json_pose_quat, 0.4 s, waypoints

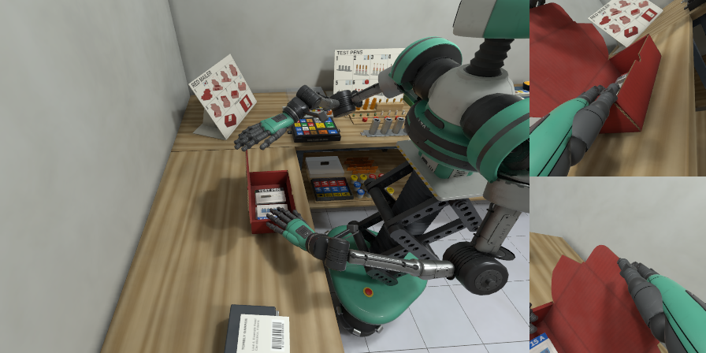R 567 -33 223, 32 23 -92, 82 41 39, 29, tips 55 104 74, 27 144 97, 4 153 102, -18 145 97, -40 123 85. L 495 143 15, 18 -29 -94, -53 78 -34, 31, tips 56 -103 76, 27 -143 97, 5 -153 102, -18 -144 98, -39 -121 88. Base. Camera 611 577 713, -5 -72 -69, -100 7 -1
{"right": {"position": [0.567, -0.033, 0.223], "rotation": [0.078, 0.512, 0.835, 0.188], "gripper": 0.029, "thumb": [0.055, 0.104, 0.074], "index": [0.027, 0.144, 0.097], "middle": [0.004, 0.153, 0.102], "ring": [-0.018, 0.145, 0.097], "little": [-0.040, 0.123, 0.085]}, "left": {"position": [0.495, 0.143, 0.015], "rotation": [0.043, -0.287, 0.942, -0.168], "gripper": 0.031, "thumb": [0.056, -0.103, 0.076], "index": [0.027, -0.143, 0.097], "middle": [0.005, -0.153, 0.102], "ring": [-0.018, -0.144, 0.098], "little": [-0.039, -0.121, 0.088]}, "base": [0.000, 0.000, 0.000]}

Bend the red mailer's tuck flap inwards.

{"right": {"position": [0.536, -0.034, 0.199], "rotation": [0.135, 0.498, 0.827, 0.222], "middle": [0.004, 0.153, 0.103], "little": [-0.040, 0.122, 0.085]}, "left": {"position": [0.493, 0.145, 0.006], "rotation": [0.036, -0.286, 0.946, -0.151], "gripper": 0.032, "thumb": [0.057, -0.102, 0.078], "ring": [-0.017, -0.133, 0.108], "little": [-0.040, -0.122, 0.086]}}
